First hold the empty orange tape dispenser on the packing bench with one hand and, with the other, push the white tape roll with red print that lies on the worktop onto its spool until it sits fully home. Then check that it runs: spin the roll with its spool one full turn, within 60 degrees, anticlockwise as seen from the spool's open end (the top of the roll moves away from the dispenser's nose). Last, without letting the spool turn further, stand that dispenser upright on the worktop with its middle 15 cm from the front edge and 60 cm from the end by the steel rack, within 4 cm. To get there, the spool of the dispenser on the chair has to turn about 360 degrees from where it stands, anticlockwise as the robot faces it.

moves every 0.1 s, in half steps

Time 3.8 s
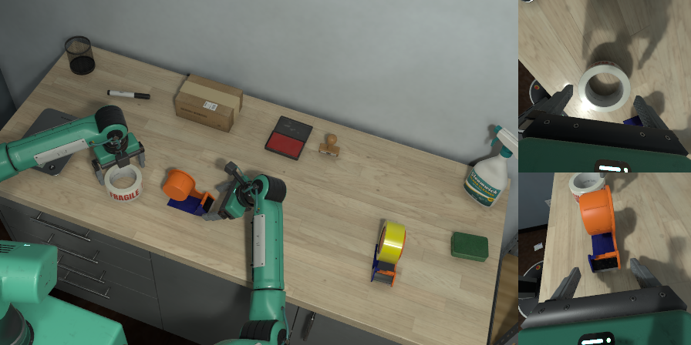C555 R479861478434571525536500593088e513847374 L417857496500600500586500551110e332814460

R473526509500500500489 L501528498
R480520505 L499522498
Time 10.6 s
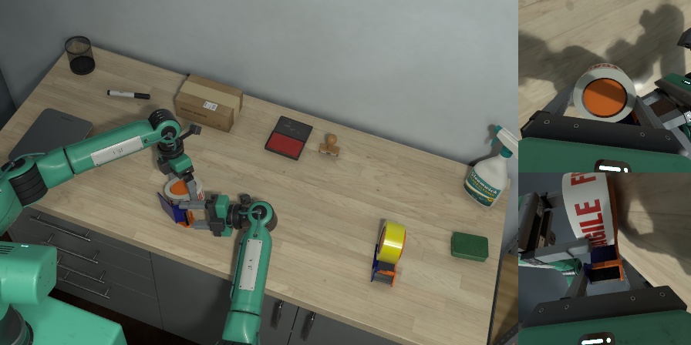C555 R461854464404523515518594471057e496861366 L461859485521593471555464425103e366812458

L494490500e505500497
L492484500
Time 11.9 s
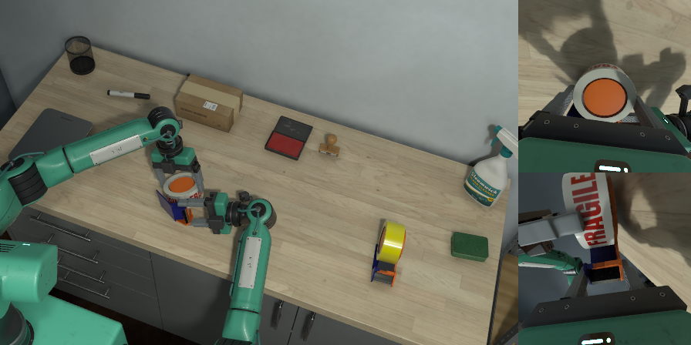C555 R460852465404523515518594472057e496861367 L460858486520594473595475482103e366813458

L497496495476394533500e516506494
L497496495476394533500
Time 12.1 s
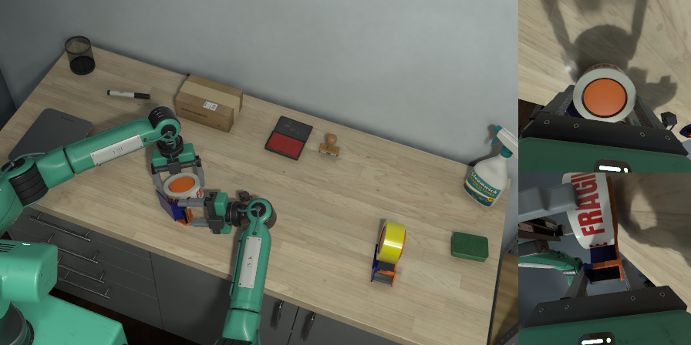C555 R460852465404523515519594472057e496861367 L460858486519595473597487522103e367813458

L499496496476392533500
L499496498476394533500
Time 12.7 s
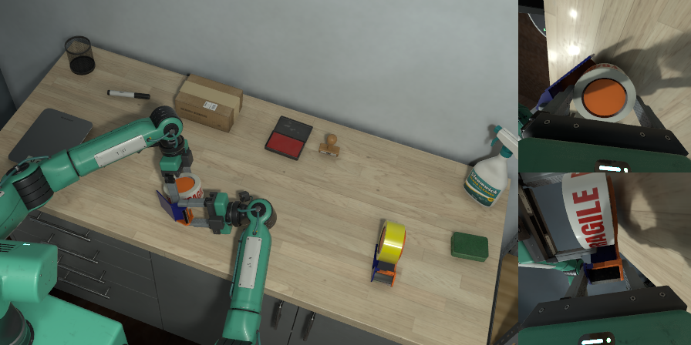C555 R460852465404524515519594472057e496861367 L460858486516594471511527596103e369815456

L499496498478392533500
L499496498478392533500
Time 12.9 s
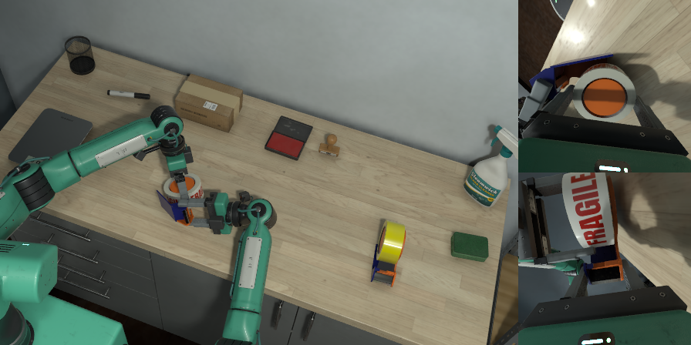C555 R460852465404524515519594472057e496861367 L460857486517594470470534589103e370816456

L497496497480392534500
L497496497480392534500e510510493
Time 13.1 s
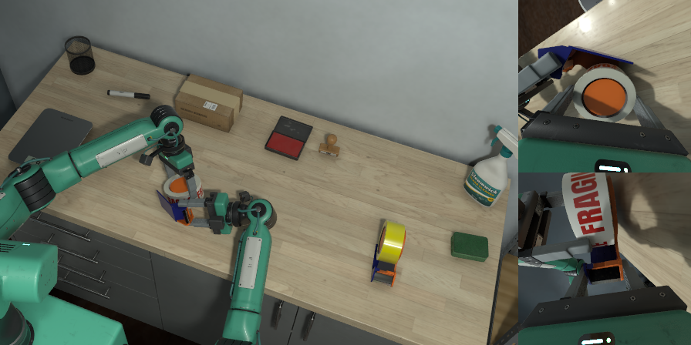C555 R460852465404523515519594472057e496861367 L460857486517594469434534567103e370816455

L499498498480394534500
L499498498480394534500
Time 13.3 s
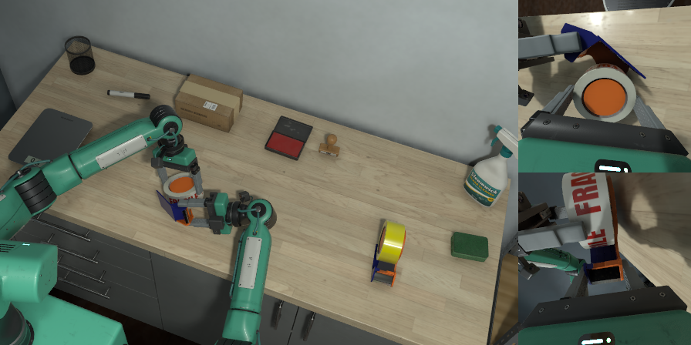C555 R460852465404523515518594472057e496861367 L460857486518593469410528533103e371818454

L499498498480394534500
L497498497480392536500
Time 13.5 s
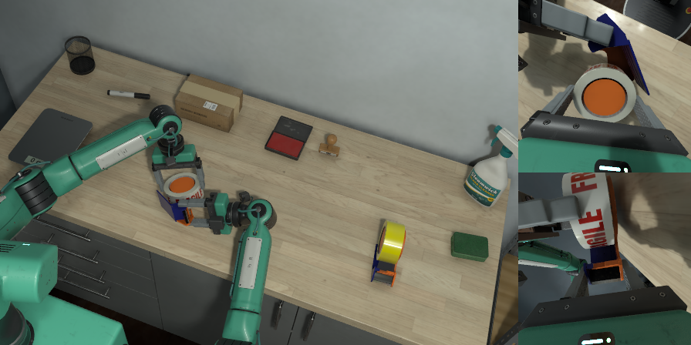C555 R460852465404523515518594472057e496861367 L460857486519593468402518493103e371819454

L497496497480392536500e513512491
L498496499481394536500
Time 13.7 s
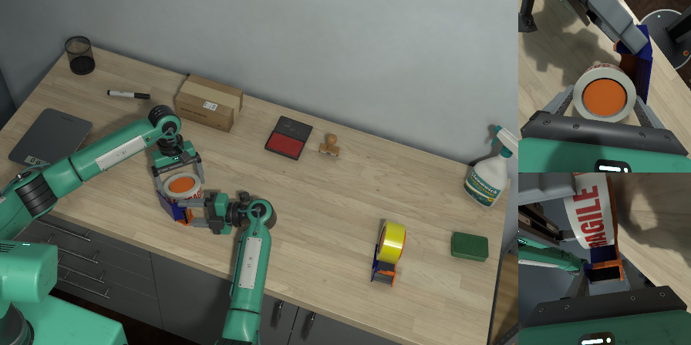C555 R460852465404523515518594472057e496861367 L460857486520593469411503454103e371821453

L499498498480396536500
R499500498497500495500 L497498497480394536500
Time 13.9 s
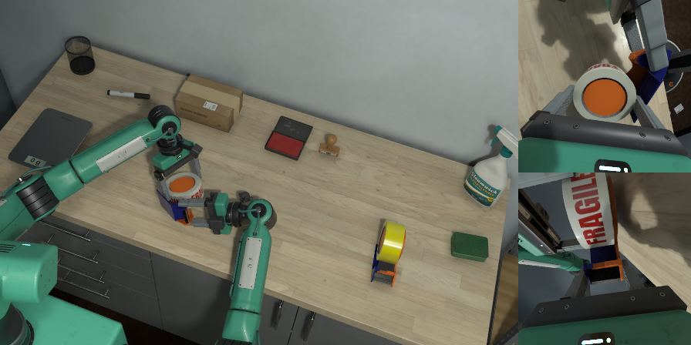C555 R460852465404523515518594472057e496861366 L460857486520593469436489424103e372822452

L496498499480394536500
L496496499480398534500
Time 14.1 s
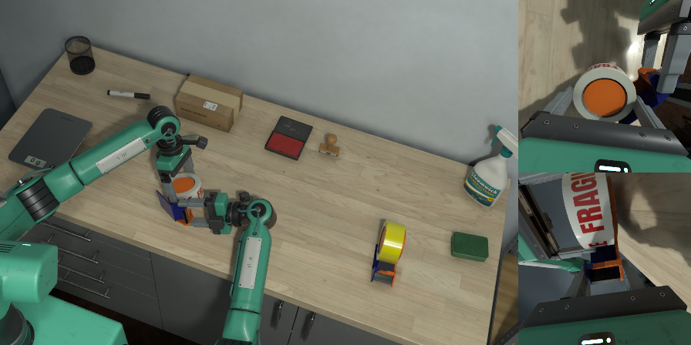C555 R460852465404523515518594472057e496861367 L460857486521593470473476407103e372823452

L497496497484420527500e515508490
L497496497491448518500
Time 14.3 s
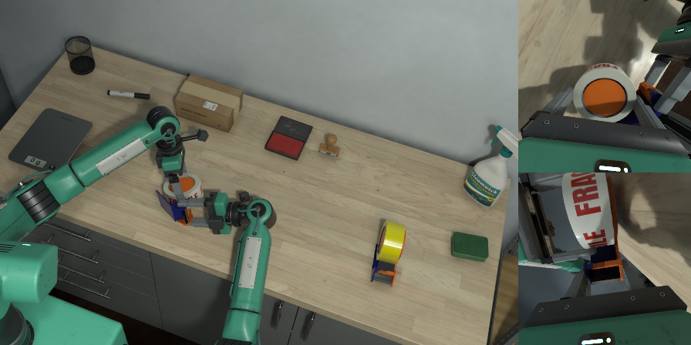C555 R460852465404523515519594472057e496861367 L460857486521593471506469405103e373825451

L499496498495474511500
L499496498498492506500
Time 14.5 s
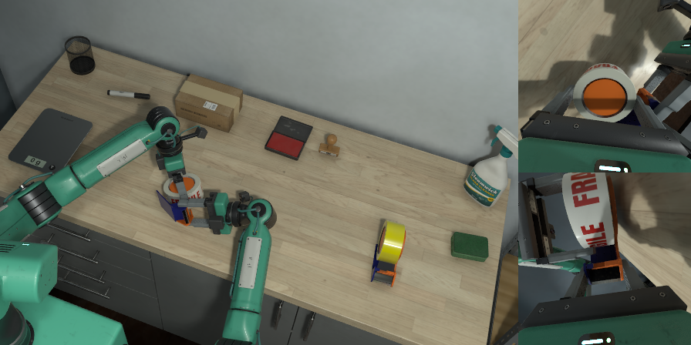C555 R460852465404523515519594472057e496861367 L460858486521593471518467407103e373825450

hold
R498498499
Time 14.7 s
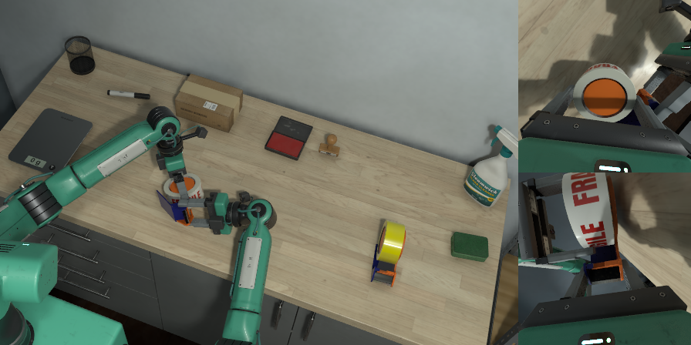C555 R460852465404523515518594472057e496861366 L460858486521593471518467407103e373825450

L497498497499500502510
hold
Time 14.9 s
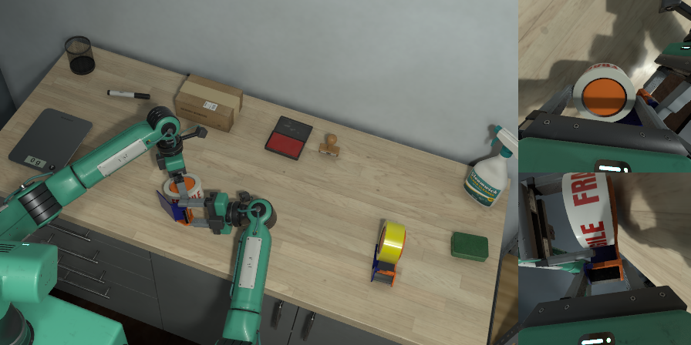C555 R460852465404525515519594471057e496861367 L460858486521593471519467408110e373825450

R498498499501500498500
L496498499
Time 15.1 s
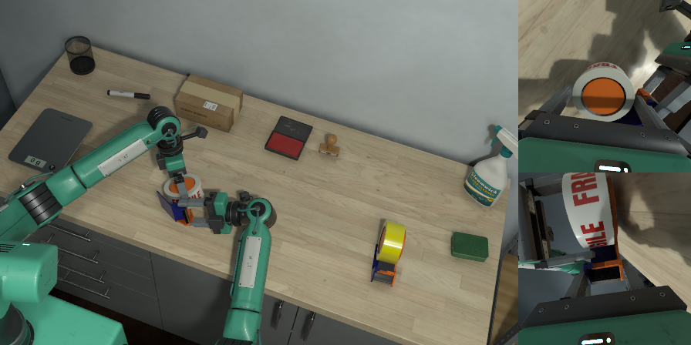C555 R460852465404525515520593471057e497861367 L460857486520593471519467408110e374825450

L496494499
L492476506
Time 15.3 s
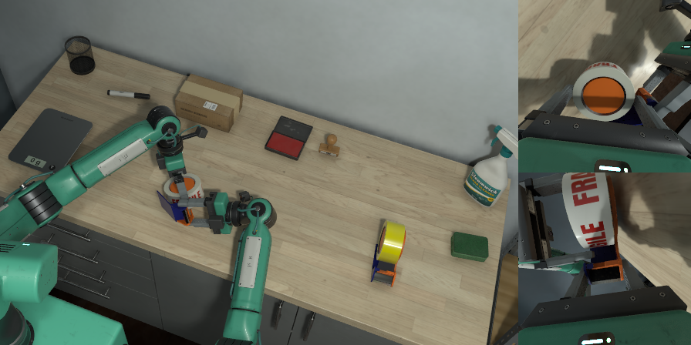C555 R460852465404525515520594471057e497861367 L460857486520593470519467408110e374825450

R501494496 L486454513502500499500
R513488489510496494500 L469436520508504492500
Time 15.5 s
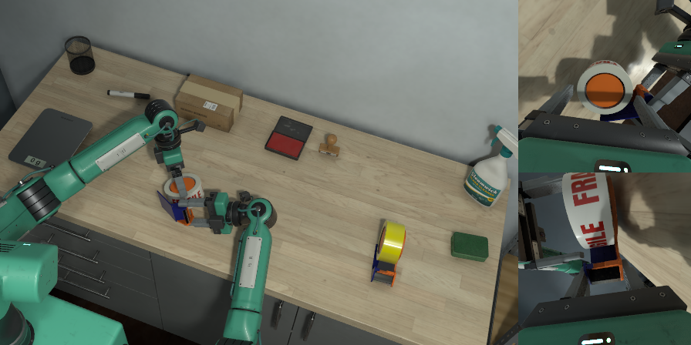C555 R461852465404525515520594471057e497861367 L458851488521594472518468407110e373823451

R530482481523490486500 L450428523515508483500
R551480475533486478500 L433436523525508476500
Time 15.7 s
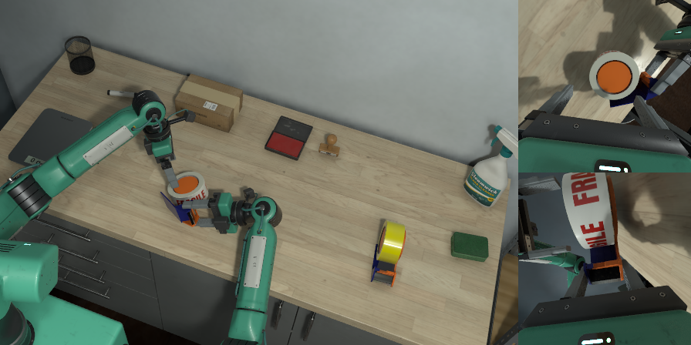C555 R465850463406530513528594482057e500859366 L452843491527594478513474404110e367822454

R567484469541482472500e545480494 L421452521533506470500
R578490468544482471500e563472484 L417464520538504469500
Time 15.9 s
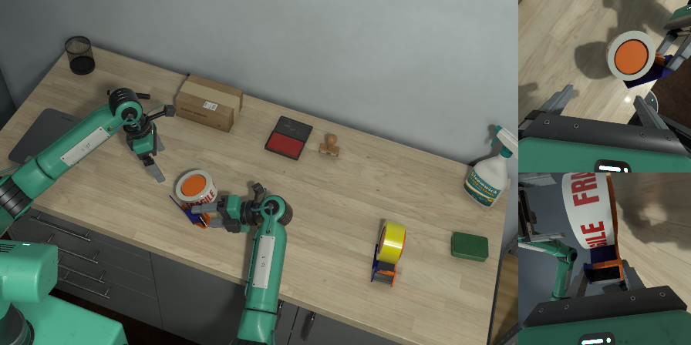C555 R473849459409538512539592499057e505857365 L444839494538592490509486401110e355826454

R581496471544480469500e575464476 L417468520540504470500
R584502476544480469500e567464475 L418468517540506470500
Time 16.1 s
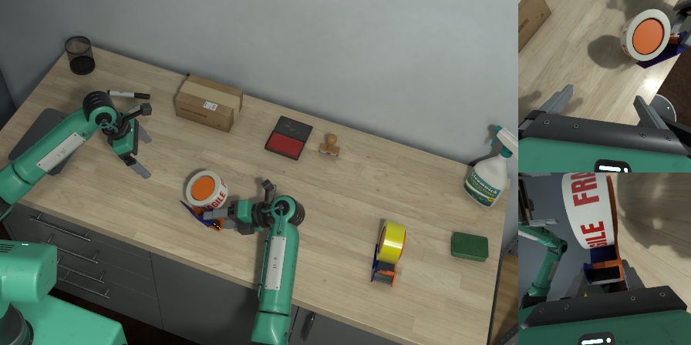C555 R482849456413547513549586516057e513854362 L435836496548588503506500400110e342830452

R585508478545480471500 L420470517539504472500
R586512483545482471500 L432474514533502478500
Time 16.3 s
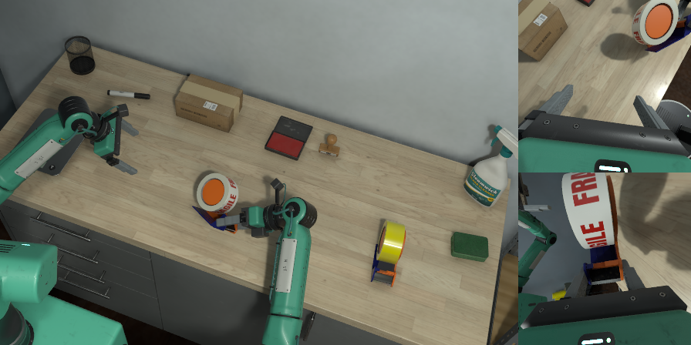C555 R491851454417554515556576534057e519851359 L427833498557581515506514401110e329834449

R589514486546482469500 L449480511525502484500
R591516488546480469500 L474488505515502492500
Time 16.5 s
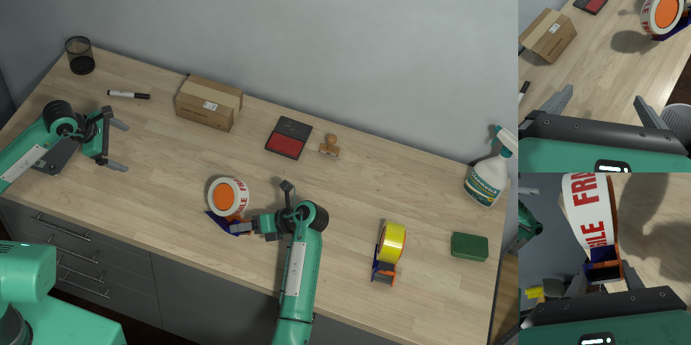C555 R501852453423561519561562549057e524848356 L422831499561577521506521403110e322836446

R594520491546480469500
R593524495544482469500e525486478
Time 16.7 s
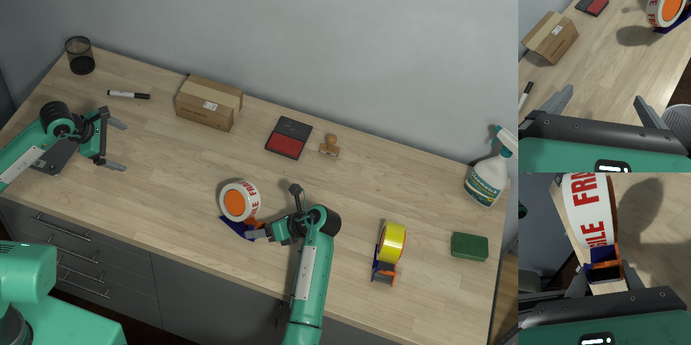C555 R511855452429566524563545563057e528846353 L422831499561576521506522403110e320836445

R592526497544482471500e519490478
R590528498544482471500e518490480
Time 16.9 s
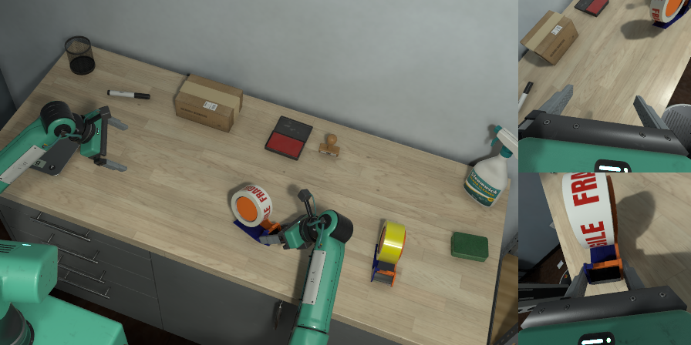C555 R522858452434569530562527573057e530845350 L422831499561577521506522403110e320836445

R585530501541482472500
R564528501531486478500
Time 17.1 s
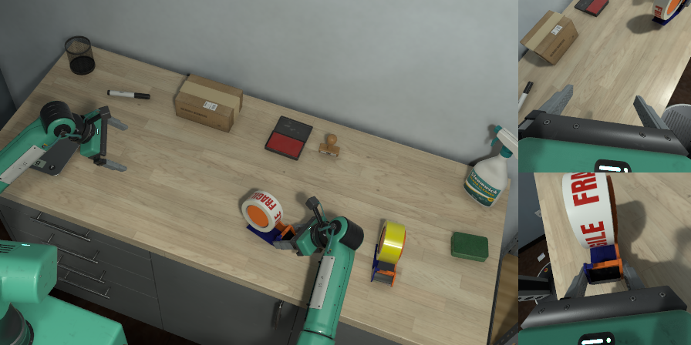C555 R530862453439571536559510580057e532844348 L422831499561577521506522403110e320836445

R541522501521492485500
R521518500512496493500
